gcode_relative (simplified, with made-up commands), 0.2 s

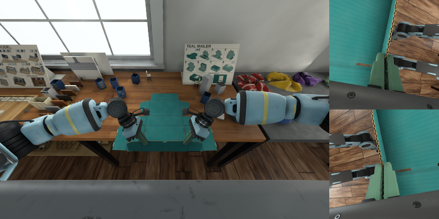R 381 -101 867, -30 45 -84, 94 -1 -34, 2. L 381 92 864, -31 -44 -84, -94 0 34, 3. Base. Head 0 50. Camera 164 0 1361, 64 0 -77, 0 -100 0

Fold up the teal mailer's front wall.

T1 G91 G1 X9.6 Y0.8 Z-6.2 A0.5 B12.6 C-0.1 S0.0
T2 G91 G1 X8.6 Y-0.4 Z-5.0 A0.3 B12.6 C0.1 S0.5
